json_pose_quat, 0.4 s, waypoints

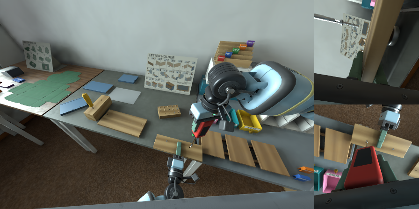R 401 -185 996, 0 -1 -100, -19 98 0, 42. L 422 -134 794, 95 -30 1, 1 0 -100, 16. Base. Head -3 45. Camera 182 -4 1345, 71 -4 -70, -5 -100 0
{"right": {"position": [0.401, -0.185, 0.996], "rotation": [0.001, 0.094, -0.996, 0.003], "gripper": 0.042}, "left": {"position": [0.422, -0.134, 0.794], "rotation": [0.421, -0.417, 0.566, -0.574], "gripper": 0.016}, "base": [0.000, 0.000, 0.000], "head": [-0.052, 0.778]}

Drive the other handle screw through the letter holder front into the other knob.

{"right": {"position": [0.405, -0.183, 0.986], "rotation": [0.000, 0.095, -0.995, 0.002], "gripper": 0.032}, "left": {"gripper": 0.000}}
